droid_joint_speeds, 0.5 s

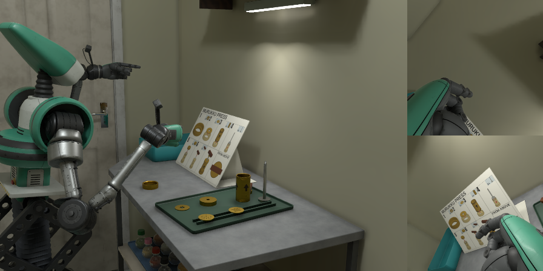R joints -5 32 40 136 -84 67 -121, 402 -245 1114, 18 97 -13, 97 -20 -11, 54, tips 15 -1 124, 15 92 125, 6 44 74, -10 40 67, -22 39 60. L joints 49 38 1 138 37 -78 108, 488 182 1306, 64 -76 -8, -76 -64 -10, 72, tips 15 12 123, 16 -105 124, 6 -44 75, -10 -40 66, -22 -39 60. Torso joints 237. Base. Camera -367 -1594 1424, 56 80 -21, 82 -57 0

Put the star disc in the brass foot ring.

[-0.38, 0.32, 0.22, 0.12, -0.74, 0.28, -0.06, 0.62, 0.001, 0.017, -0.025, 0.001, -0.013, -0.019, 0.000, 0.000, 0.000, 0.000, 0.000, 0.000, 0.000, 0.000, 0.000, 0.00, 0.00, 0.00, 0.00, 0.00, 0.00, 0.00, 0.25, 0.000, 0.000, 0.000, 0.000, 0.000, 0.000, 0.000, 0.000, 0.000, 0.000, 0.000, 0.000, 0.000, 0.000, 0.000, 0.000, 0.000, 0.000, 0.000]
